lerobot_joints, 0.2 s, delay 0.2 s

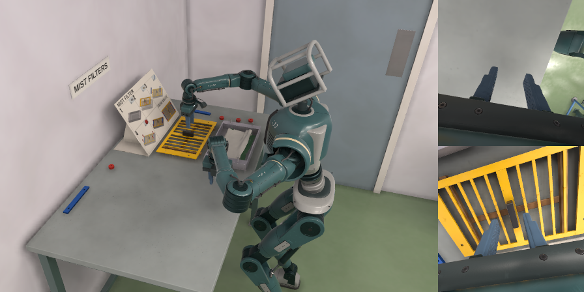R joints 94 29 -93 67 -86 91 -140, 576 -194 93, -1 0 -100, 4 100 0, 40. L joints 112 71 -104 137 -77 83 -26, 308 228 109, -1 -12 -99, -100 1 1, 44. Torso joints 363. Base. Camera -23 1451 1171, 21 -79 -57, -96 -27 2
{"right_j1.pos": 94.0, "right_j2.pos": 29.3, "right_j3.pos": -92.8, "right_j4.pos": 67.3, "right_j5.pos": -86.1, "right_j6.pos": 91.1, "right_j7.pos": -140.0, "right_grip.pos": 36, "left_j1.pos": 111.6, "left_j2.pos": 70.5, "left_j3.pos": -104.3, "left_j4.pos": 136.5, "left_j5.pos": -77.5, "left_j6.pos": 83.2, "left_j7.pos": -25.5, "left_grip.pos": 40, "t1.pos": 362.6, "forward.pos": 0.0, "left.pos": 0.0, "turn_left.pos": 0.0}

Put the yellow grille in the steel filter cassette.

{"right_j1.pos": 93.2, "right_j2.pos": 28.1, "right_j3.pos": -93.0, "right_j4.pos": 65.0, "right_j5.pos": -86.8, "right_j6.pos": 90.0, "right_j7.pos": -143.1, "right_grip.pos": 36, "left_j1.pos": 111.5, "left_j2.pos": 70.2, "left_j3.pos": -104.3, "left_j4.pos": 136.4, "left_j5.pos": -77.6, "left_j6.pos": 83.4, "left_j7.pos": -25.2, "left_grip.pos": 40, "t1.pos": 362.7, "forward.pos": 0.0, "left.pos": 0.2, "turn_left.pos": 0.0}
